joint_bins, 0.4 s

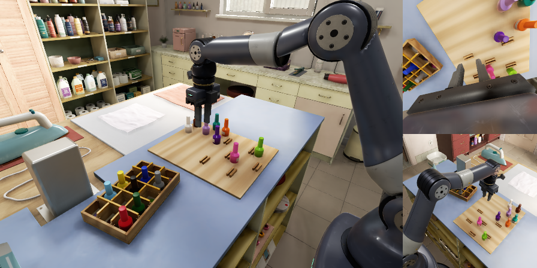R joints 2 43 56 0 82 2, 612 -22 151, -1 1 -100, -8 -100 -1, 30. Torso joints 530. Base. Camera 205 499 492, 53 -68 -51, -78 -63 2

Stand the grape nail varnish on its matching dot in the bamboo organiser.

158 142 116 128 125 98 71 128 128 128 128
